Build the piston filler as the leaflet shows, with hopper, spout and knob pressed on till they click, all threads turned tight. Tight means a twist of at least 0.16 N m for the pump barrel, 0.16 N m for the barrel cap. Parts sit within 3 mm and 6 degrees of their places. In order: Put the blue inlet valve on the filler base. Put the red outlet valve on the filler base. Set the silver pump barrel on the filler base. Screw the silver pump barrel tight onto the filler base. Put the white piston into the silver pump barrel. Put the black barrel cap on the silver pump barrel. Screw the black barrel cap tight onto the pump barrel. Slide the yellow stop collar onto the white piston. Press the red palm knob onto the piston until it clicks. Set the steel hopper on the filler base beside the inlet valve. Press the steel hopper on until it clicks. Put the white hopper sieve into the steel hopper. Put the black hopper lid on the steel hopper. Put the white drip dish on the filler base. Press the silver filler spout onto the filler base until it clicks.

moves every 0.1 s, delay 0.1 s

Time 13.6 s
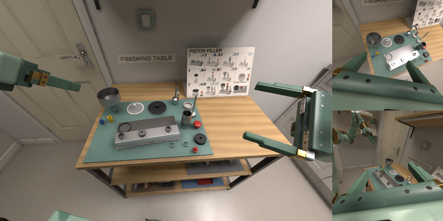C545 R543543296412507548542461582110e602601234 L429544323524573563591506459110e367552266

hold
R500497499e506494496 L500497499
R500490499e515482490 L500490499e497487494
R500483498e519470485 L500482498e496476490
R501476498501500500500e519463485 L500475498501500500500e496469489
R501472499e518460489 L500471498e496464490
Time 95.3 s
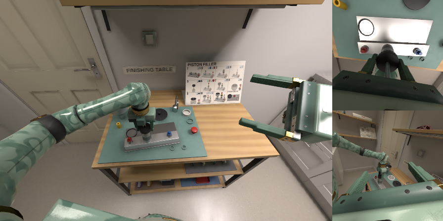C545 R545543305412507548542461582110e620586230 L473621338499600501600501491057e410575305

L499500500501549500500
L499500500501550500500
L499500501501547500500
L499500501501531500500
L499500500500515500500
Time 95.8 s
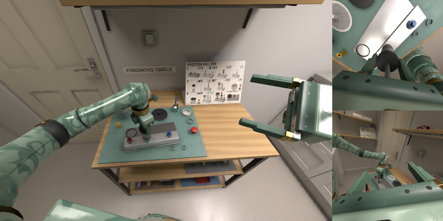C545 R545543305412507548542461582110e620586230 L473621339499600501556501417056e411579304

L499500500500507501500
L498500500500506501500
hold
hold
hold
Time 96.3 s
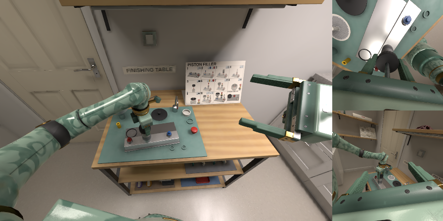C545 R545543305412507548542461582110e620586230 L473621339500600501547501412056e411580303

L498500500500504501516
hold
hold
hold
L500499499500490500500e500501499
L500499499500468499500
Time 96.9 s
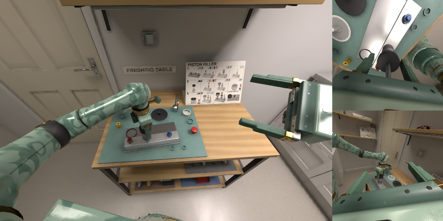C545 R545543305412507548542461582110e620586230 L473621339499600501544501410072e412579303

L500499499500453499500
L500499500500448500500
L500498499501459499500
L500496498505479498500
L499493497509494497500e490505492
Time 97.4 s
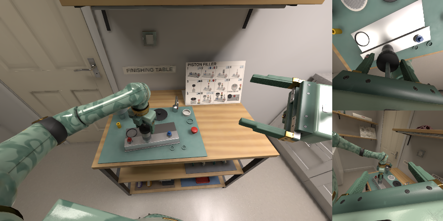C546 R545544305412507548542461582110e620586230 L473621339500600502593501462072e410576305

L499491496512499496500
L499489496513500495500
L499489497513499495500
L500489497514499495500
L500489496514499496500
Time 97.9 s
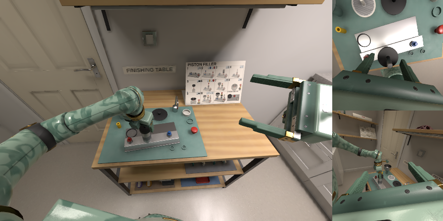C545 R545543305412507548542461582110e620586230 L473616337507597523595501469072e403578299

L499489496514499496500
L499489496513499495500
L492497491511500496500
L480511483507500498500
L467520483504500499500
